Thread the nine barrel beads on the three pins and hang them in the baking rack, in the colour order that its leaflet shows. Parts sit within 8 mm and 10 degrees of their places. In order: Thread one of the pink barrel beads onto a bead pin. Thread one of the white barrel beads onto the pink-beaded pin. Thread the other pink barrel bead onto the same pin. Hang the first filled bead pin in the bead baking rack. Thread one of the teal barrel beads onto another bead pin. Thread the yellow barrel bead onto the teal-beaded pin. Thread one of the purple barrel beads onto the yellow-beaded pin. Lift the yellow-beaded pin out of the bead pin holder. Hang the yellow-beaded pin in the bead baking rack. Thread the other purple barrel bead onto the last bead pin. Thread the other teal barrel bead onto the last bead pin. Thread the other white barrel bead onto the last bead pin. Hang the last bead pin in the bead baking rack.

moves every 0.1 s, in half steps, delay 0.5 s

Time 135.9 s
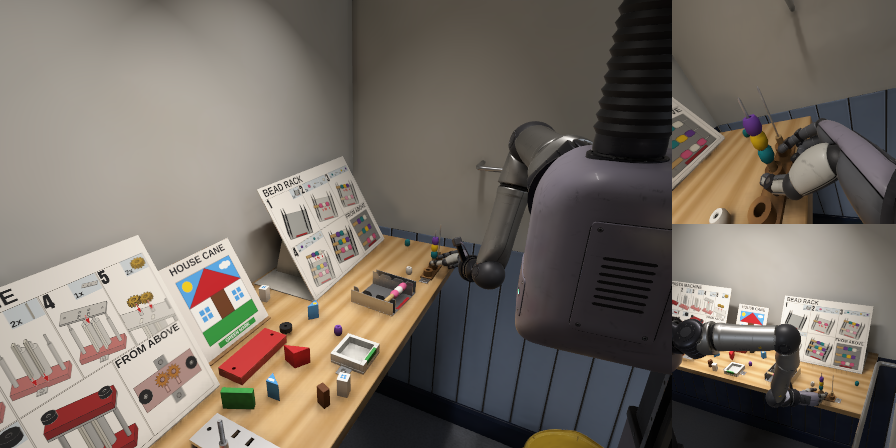C521 R567622488430537560565500576020t512517604i513562605m505536562r492534555e601537451

Rt500504500i500494500
Rt500504500i501494500
Rt500504500i501494500
Rt500504500i501494500
Rt500504500i501494499
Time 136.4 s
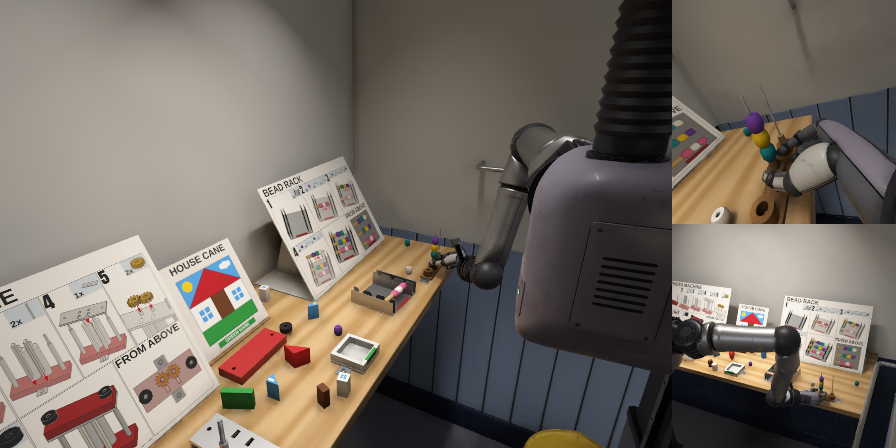C521 R566622489430538560565500576013t512521604i513557606m505536562r492534555e602538451

Rt500501500i500496499
Rt501505498i501493497m500500499r500500499
Rt501510497i502489496m500500497r500500497
Rt501512496i502488495
R498498499m500500497r500500498
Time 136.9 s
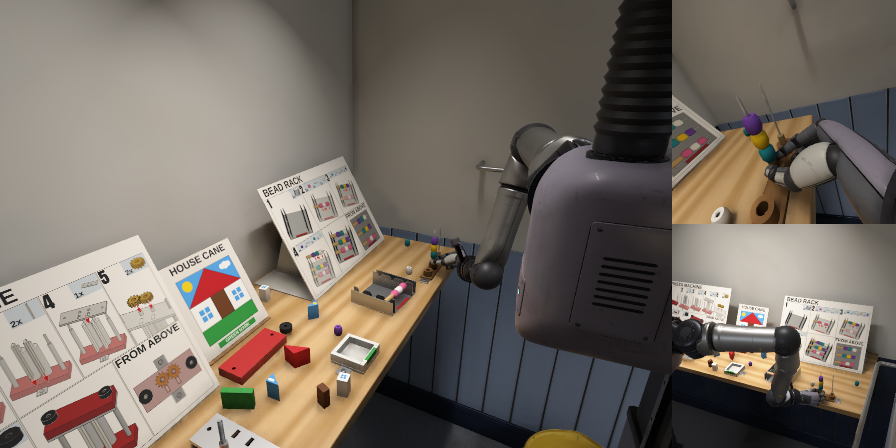C521 R566622489430538560565500576003t513527604i513548606m505536562r492534555e602538451

R498496499m500500497r500500498
R498482499i502488496r500500498
R497466497m500500497r500500498
R491446492497502500500
R483436486493506499500m500500498r500500498
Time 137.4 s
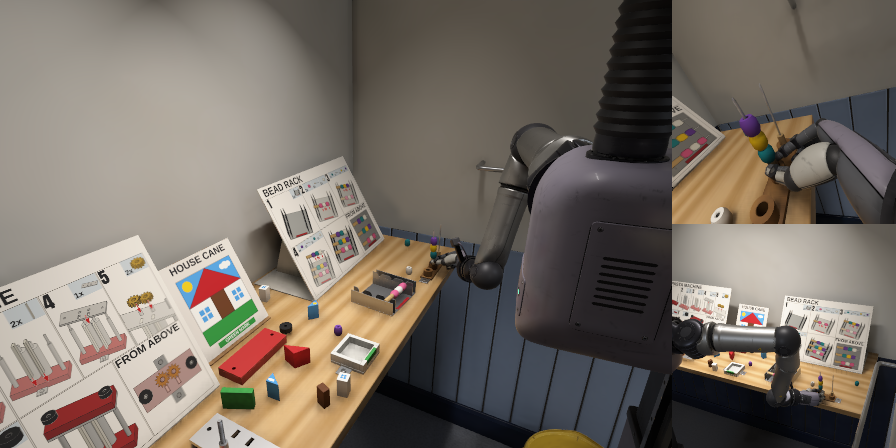C521 R566622489430538560565500576001t513528604i514546606m505537560r492534553e602538451

R477448478483514499500m500500498
R472468474473522498500
R466484469464528499500m500501498r500501499
R460492466462530499500
R457494464460530498500t502508498i501492497
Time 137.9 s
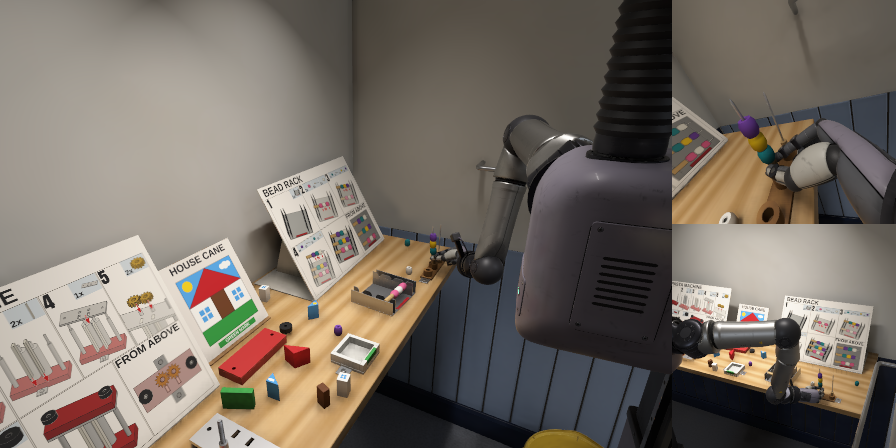C521 R566618489430538560565501576000t512528604i514546606m505537556r492534550e596532452

R456494463460530498500t501503500r500501499
R454494461460530498500t501504499i501496498m500500501
R456494463460530498500t500502501i500501501m500499510r500499508
R456496463460528498500e494484495
R456494463460528498500t500503501
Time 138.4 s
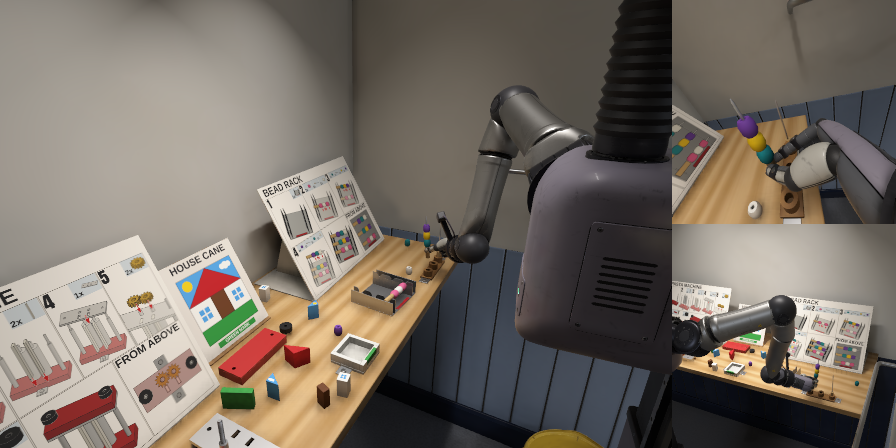C521 R560612484439550562576514564000t513532603i514541604m505538553r492535548e588519450

R456496463460530498500t500503500
R459496462460530498500t501506498i501494498m500500499r500500499
R469496474472520500500t501510496i502489496m500500497r500500497
R483498486484510500500t501506498i501493498
R495498493t500504499i500495498m500500497r500500498
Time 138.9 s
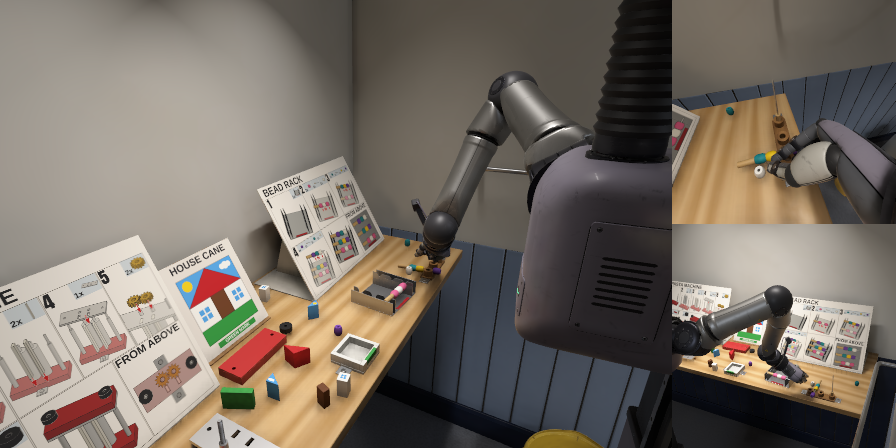C521 R551611476453568557588527540000t513532604i514543605m505536561r492534554e586513448

Rm500500497r500500498
R500498497t500504499i500498499r500501498
Rt501503499i500502500m500500501r500500501
Rm500500503r500500502
Rm500500503r500499503
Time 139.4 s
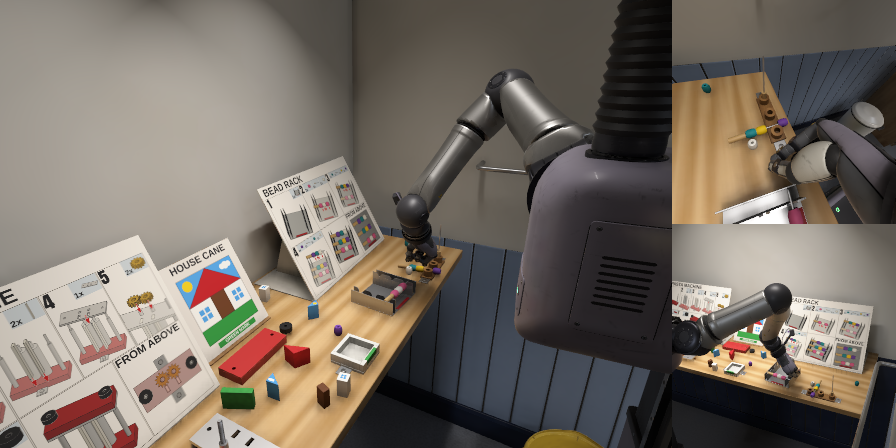C521 R544611470463580546593533517000t512535604i515542605m505537560r492534553e584512448

Rt500504499i500501500m500500502
Ri501500500
Rm500500501
hold
hold
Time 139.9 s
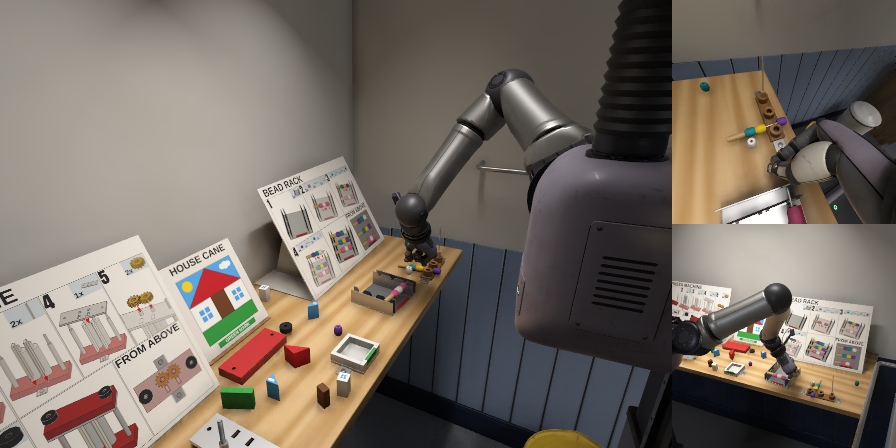C521 R544611470463581546593533517000t512532605i514541605m505537560r492534553e584512448

Ri499500500
hold
Rt501505498i500498499
Rt501506498i501496499m500500499r500500499
R497498500496510499500t501503499i500499500
R493496505486524498500t501495500i499509501m500499500r500500501
R492496509481536497500t500487500i498518502m500500501
R491496511477540496500t500486500i498517500m500500502r500500502
R491496511477542496500
R491496511476542498500i499505498
R492496512476542498500
R494498513476544498500t501500500
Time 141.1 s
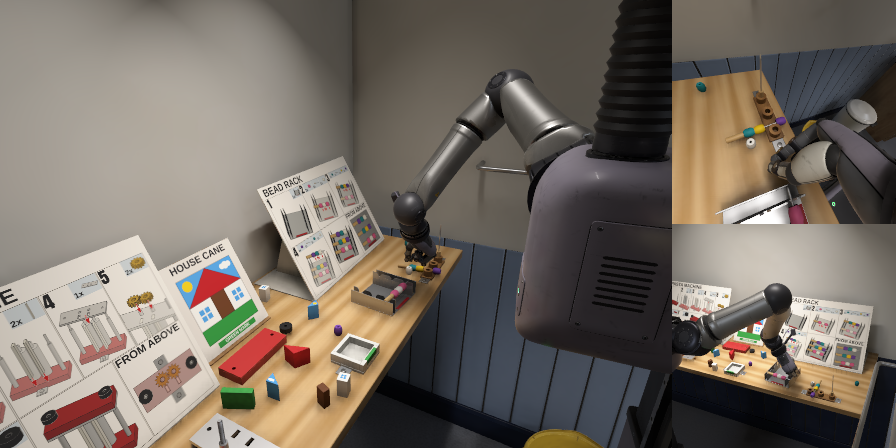C521 R544611470466582545594533511000t512533605i515543606m505536561r492534554e584512448

R494498513477544496500
R494498513477544496500t500501500
R496500515477542496500
R496500515476542498500
R497502516476542498500
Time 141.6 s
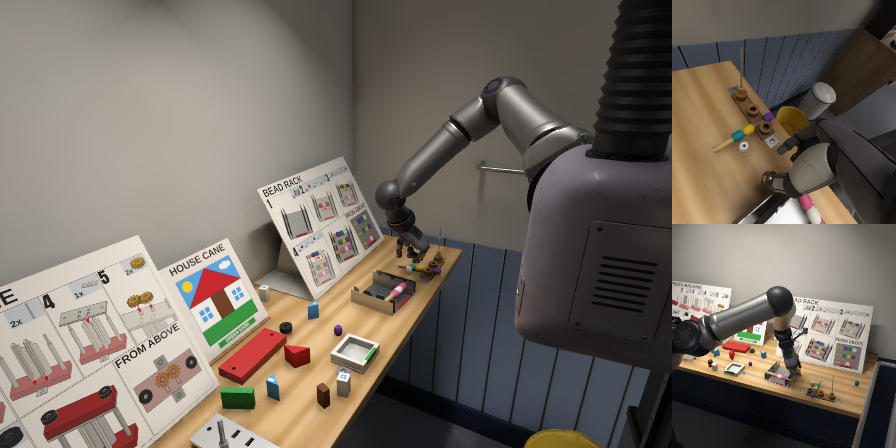C521 R543611473481590539593530478017t512519605i512559606m505536563r492534556e582516450

R499502517477542499500
R499502517480544499500
R499504517483544499500
R500504516488546498500
R500506516494548500500
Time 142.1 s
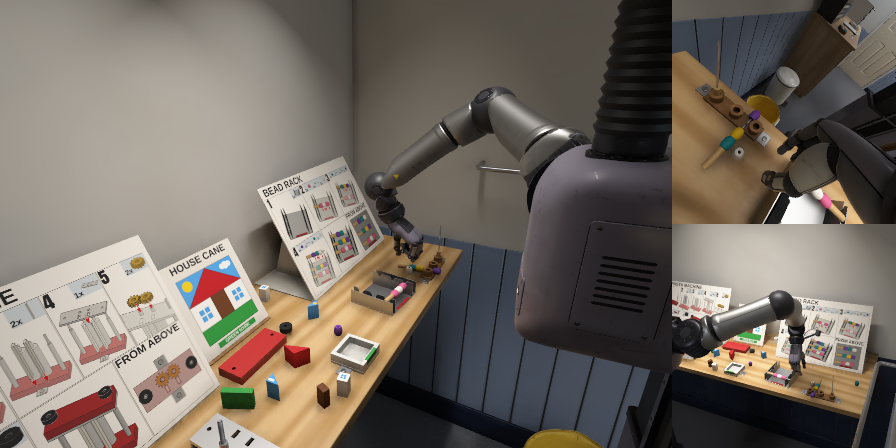C521 R543611475494596527581520445016t512520605i512560606m505536563r492534556e578521451

R503506515500548500500
R503506515500548500500
R503506515502548501500
R503506515502550501500
R504506517503550500500
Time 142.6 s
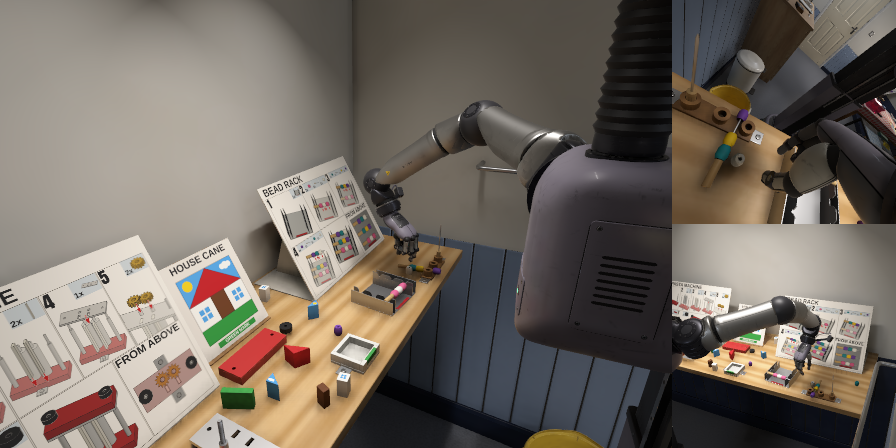C521 R543612479502599513559510420016t512520605i512560606m505536563r492534556e574527452

R506508518503550500500
R506508518502548501500e513526506
R504510517502548501500e516528506
R506510518502548501500e522530505
R507510519503548500500e520526504
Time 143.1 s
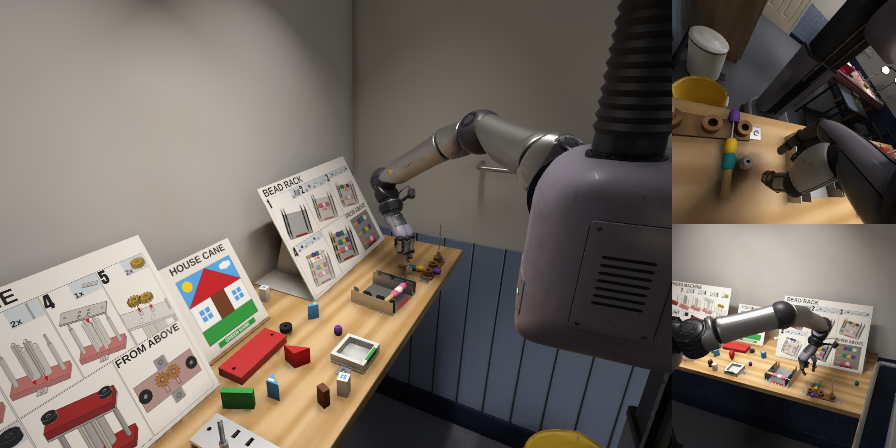C521 R543614482505599512532510406016t512520605i512560606m505536563r492534556e574531452

R507510519503550500500e523526504
R507510519502550501500e519522503
R507510519502550501500
R507510519502548501500
R506508515502538501500e517518499
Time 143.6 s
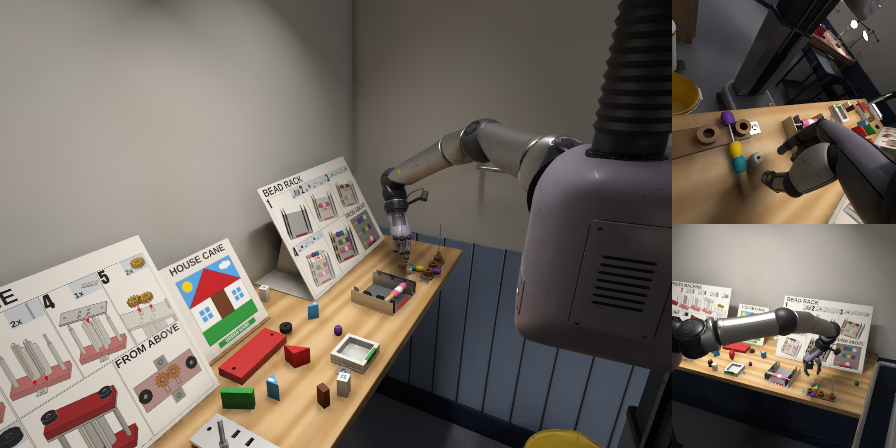C521 R544616487509599510493511401016t512520605i512560606m505536563r492534556e577536453

hold
hold
hold
hold
hold
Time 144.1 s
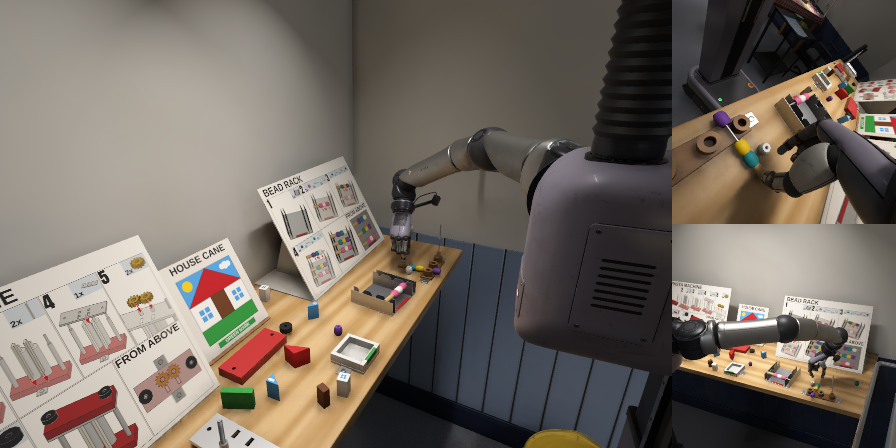C521 R546619491512599507458512410016t512520605i512560606m505536563r492534556e581540454

R497514497500500497500
R494528498498502496500
R494534498e474536496
R497530497e485532496
R503522497e495524496
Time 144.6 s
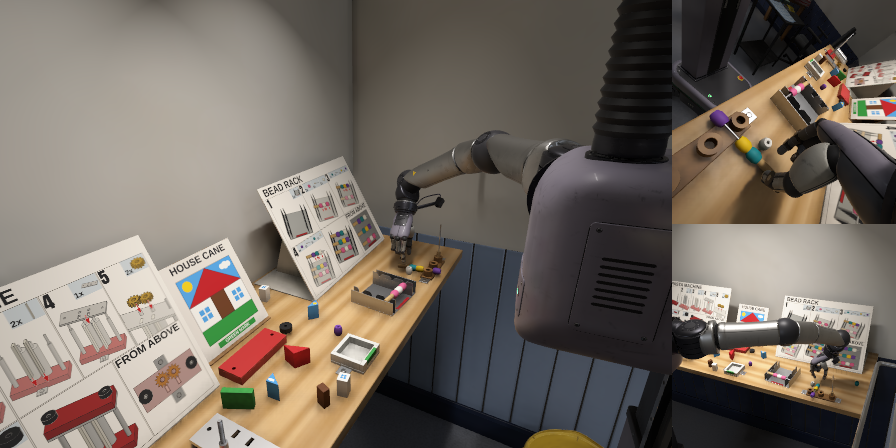C521 R546619492513599506450512414016t512520605i512560606m505536563r492534556e582542454

R504514495e498514499
R503506497e501508498
hold
hold
hold
